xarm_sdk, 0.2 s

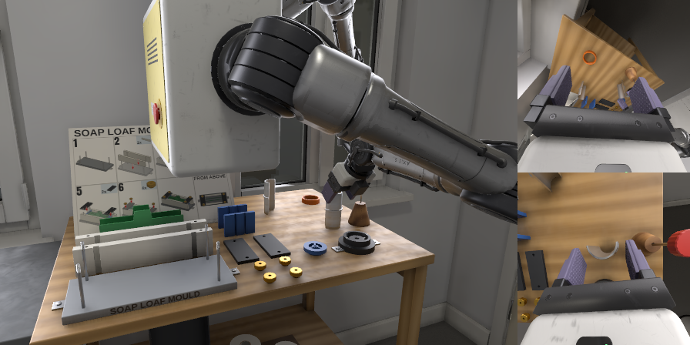R 374 96 102, -4 62 -78, 100 6 0, 64. L 533 320 277, 0 0 -100, 36 -93 0, 94. Base. Camera -162 -673 387, 36 90 -24, 93 -37 0
right.set_servo_cartesian([373.9, 96.3, 101.5, -179.7, -38.3, 93.2])
right.set_gripper_position(579)
left.set_servo_cartesian([532.5, 319.8, 276.8, 180.0, 0.0, 21.1])
left.set_gripper_position(850)
base.move(0.0, 0.0, 0.0)

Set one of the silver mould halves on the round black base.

right.set_servo_cartesian([373.9, 101.7, 90.5, -179.8, -38.3, 93.3])
left.set_servo_cartesian([532.6, 320.0, 277.0, 180.0, 0.0, 21.1])
base.move(-0.1, 0.1, 0.0)
